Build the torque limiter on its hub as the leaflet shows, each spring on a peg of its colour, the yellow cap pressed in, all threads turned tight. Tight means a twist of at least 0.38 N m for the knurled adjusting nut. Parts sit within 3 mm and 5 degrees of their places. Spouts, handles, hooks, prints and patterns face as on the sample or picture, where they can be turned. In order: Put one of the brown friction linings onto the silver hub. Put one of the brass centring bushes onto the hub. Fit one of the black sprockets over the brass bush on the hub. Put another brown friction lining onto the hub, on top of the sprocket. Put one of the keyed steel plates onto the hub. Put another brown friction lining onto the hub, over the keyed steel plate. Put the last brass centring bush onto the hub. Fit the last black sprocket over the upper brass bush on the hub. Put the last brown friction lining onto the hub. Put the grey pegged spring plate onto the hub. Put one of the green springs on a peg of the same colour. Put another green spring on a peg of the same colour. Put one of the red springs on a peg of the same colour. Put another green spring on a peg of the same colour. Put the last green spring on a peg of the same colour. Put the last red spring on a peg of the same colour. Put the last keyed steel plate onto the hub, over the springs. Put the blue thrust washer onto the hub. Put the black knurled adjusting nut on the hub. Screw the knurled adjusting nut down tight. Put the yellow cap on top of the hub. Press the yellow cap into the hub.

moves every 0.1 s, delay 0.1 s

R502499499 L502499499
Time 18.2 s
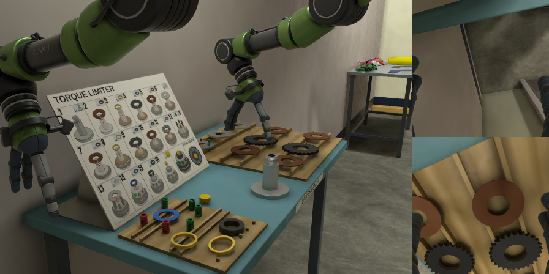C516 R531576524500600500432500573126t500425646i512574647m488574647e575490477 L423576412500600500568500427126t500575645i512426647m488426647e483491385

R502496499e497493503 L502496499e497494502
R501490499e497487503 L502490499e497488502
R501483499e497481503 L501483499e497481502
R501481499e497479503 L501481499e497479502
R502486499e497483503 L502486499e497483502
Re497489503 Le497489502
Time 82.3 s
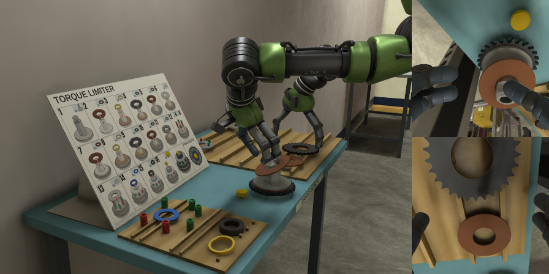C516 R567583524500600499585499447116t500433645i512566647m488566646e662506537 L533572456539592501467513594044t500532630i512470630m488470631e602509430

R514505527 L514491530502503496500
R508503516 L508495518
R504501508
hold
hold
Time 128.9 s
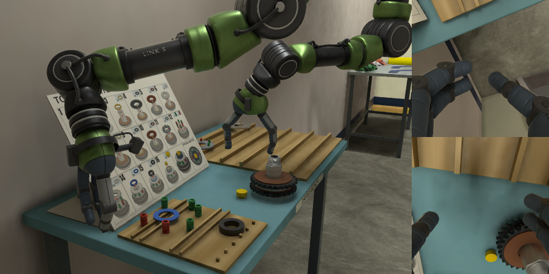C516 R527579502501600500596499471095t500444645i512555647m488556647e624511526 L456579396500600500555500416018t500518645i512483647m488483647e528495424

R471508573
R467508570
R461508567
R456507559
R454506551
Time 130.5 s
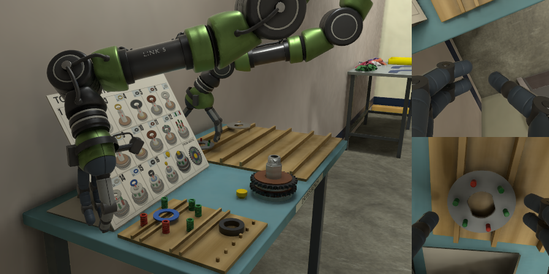C516 R496585546500600500596500471095t500444645i512555647m488556647e595503533 L456579396500600500555500416018t500518645i512483647m488483647e528495424

R502512501
R502514501
R501512500
R501510500
hold
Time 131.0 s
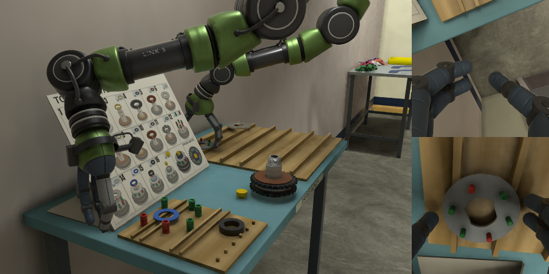C516 R496591546500600499596500471095t500444645i512555647m488556647e593502533 L456579396500600500555500416018t500518645i512483647m488483647e528495424

hold
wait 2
R502500501t500509500i500492500m500492500
Rt500511500i500489500m500489500
R501501501t500505500i500490500m500489500
R501500500t500502500i500499500m500499500
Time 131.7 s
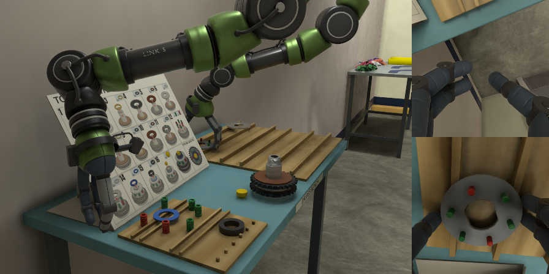C516 R496592546500600499596500471084t500450645i512550647m488550647e592502533 L456579396500600500555500416018t500518645i512483647m488483647e528495424

Rt500508500i500495500m500497500
Rt500516499i500491500m500493500
Ri500490500m500492500
Rt500518499i500485500m500487500
Ri500485499m500486499
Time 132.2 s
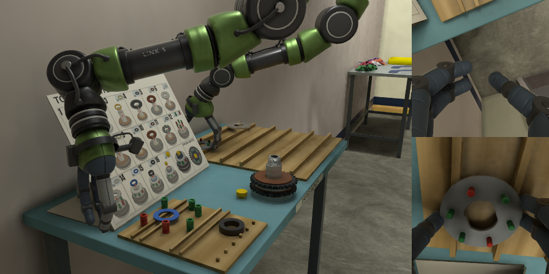C516 R496592546500600499596500471079t500452645i512549647m488549647e592502533 L456579396500600500555500416018t500518645i512483647m488483647e528495424

R501497501
R501491501500502501500
R502484500500505501500
R505474495500509501500
R509467487500512500500
R518466472500517500500
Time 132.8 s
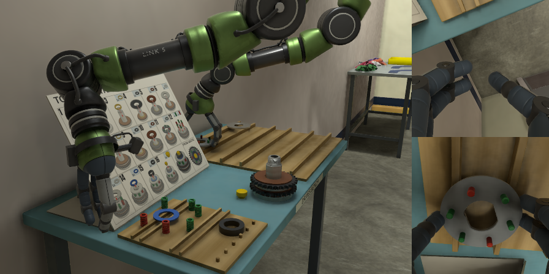C516 R496588545500600499594500466079t500452645i512549647m488548647e594503533 L456579397500600500555500416018t500518645i512483647m488483647e528495424

R527471457500521500500
R535478443500524500500
R539482436500526500500
R542485432500527499500
R543486430500528499500
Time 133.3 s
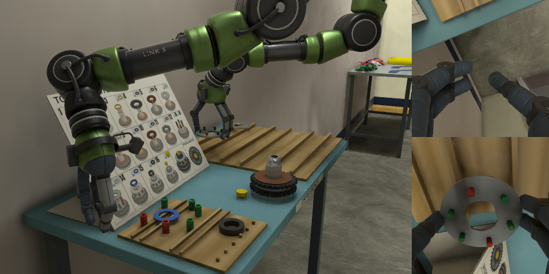C516 R506577528499600499581500441079t500452645i512549647m488548647e606507526 L456579396500600500555500416018t500518645i512483647m488483647e528495424

R543487430500528499500
R543487430500528500500
R543488429500528500500
R543487429500528499500
R542488431499527499500
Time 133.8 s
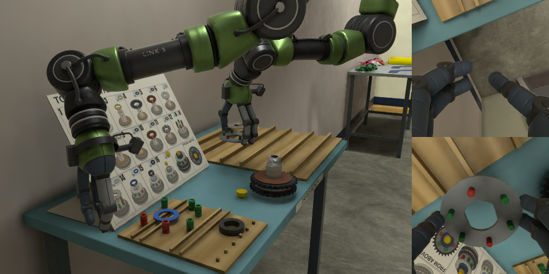C516 R522572498499600500551501414079t500452645i512549647m488548647e611508519 L456579396500600500555500416018t500518645i512483647m488483647e528495424

R540489435499526499500
R536493443499523499500
R531498452500519499500
R522505465500515499500
R515510477499511499500
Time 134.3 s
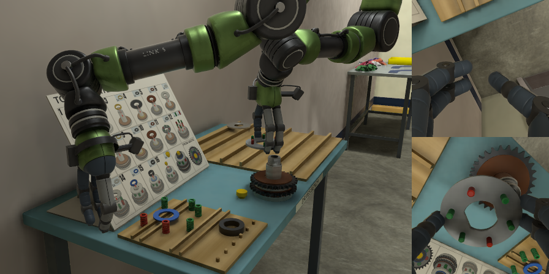C516 R538569471499600500516501401079t500452645i512549647m488548647e608505508 L456579396500600500555500416018t500518645i512483647m488483647e528495424

R508509489
R504504495499503499500
hold
R502499500
hold
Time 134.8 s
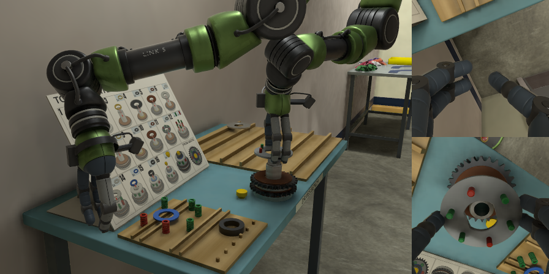C516 R540572466500600500508500400079t500452645i512549647m488548647e606504506 L456579396500600500555500416018t500518645i512483647m488483647e528495424

hold
R503502500
R503506500
R504509501
R503510501
R502511501
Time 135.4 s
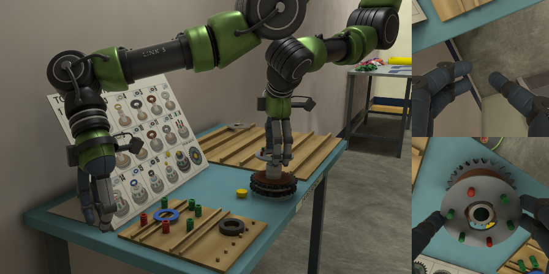C516 R541574466500600500509500400079t500452645i512549647m488548647e606504506 L456579396500600500555500416018t500518645i512483647m488483647e528495424

R501511500
R501509500
R501507500
R501507500
R501507500
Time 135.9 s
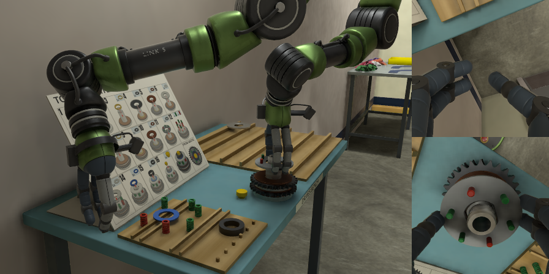C516 R541579466500600500509500400079t500452645i512549647m488548647e606504505 L456579396500600500555500416018t500518645i512483647m488483647e528495424

R501509500
R501510500
R502511501
R502510501
R502508501
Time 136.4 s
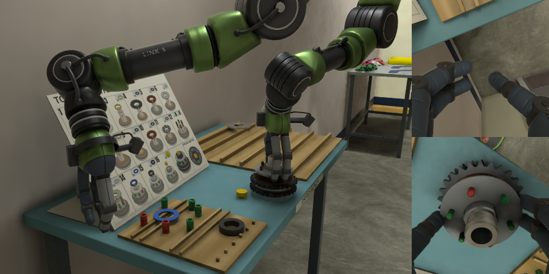C516 R541583466500600500509500400079t500452645i512549647m488548647e605504504 L456579396500600500555500416018t500518645i512483647m488483647e528495424

R501506500
hold
R501501500
hold
hold
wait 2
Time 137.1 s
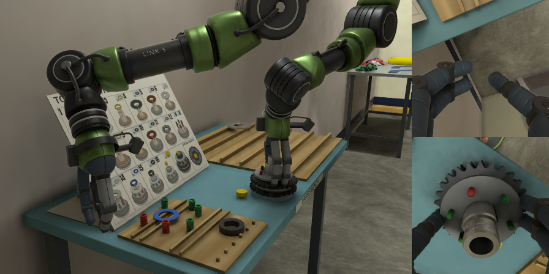C516 R541585466500600499509499400079t500452645i512549646m488548647e604503504 L456579396500600500555500416018t500518645i512483647m488483647e528495424

hold
R502500501
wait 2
R502501501t500509500i500493500m500493500
Rt500499500i500500501m500500501
Rt500498500i500501500m500501500
Rt500498500i500503500m500503500
R502499501t500497500i500504500m500504500
R501495501t500493500i500507500m500507500
R501487501i500508500m500508500
